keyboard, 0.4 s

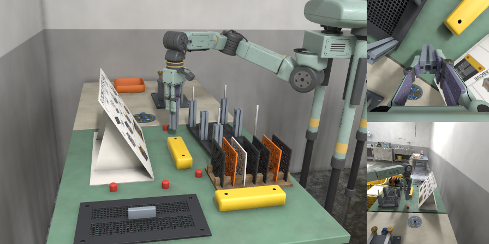R -26 415 1279, -1 100 0, -59 0 -81, 25. Base. Camera 549, 1 35 94, 100 -2 0

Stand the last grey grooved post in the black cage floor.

> d30 r81 s16 e4 x10
